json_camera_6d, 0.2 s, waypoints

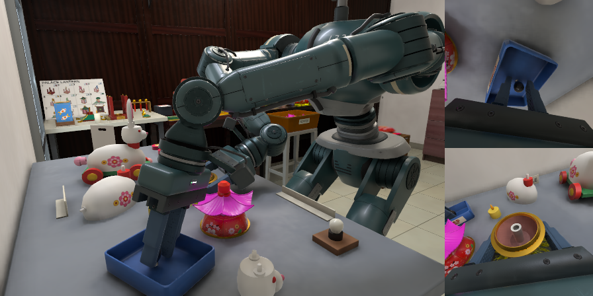R -57 82 631, -84 49 -24, -39 -24 89, 84. L -87 141 397, -26 96 7, -38 -3 -92, 29. Base. Camera 262, -3 -97 -26
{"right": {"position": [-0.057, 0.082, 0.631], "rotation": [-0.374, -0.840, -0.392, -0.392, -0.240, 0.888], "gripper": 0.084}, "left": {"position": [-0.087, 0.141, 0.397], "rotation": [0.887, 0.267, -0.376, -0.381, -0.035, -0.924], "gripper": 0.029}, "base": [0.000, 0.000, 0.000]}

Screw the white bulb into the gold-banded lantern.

{"right": {"position": [-0.057, 0.082, 0.631], "rotation": [-0.374, -0.840, -0.392, -0.392, -0.240, 0.888], "gripper": 0.074}, "left": {"position": [-0.086, 0.126, 0.393], "rotation": [0.898, 0.264, -0.352, -0.357, -0.027, -0.934], "gripper": 0.046}, "base": [0.000, 0.000, 0.000]}
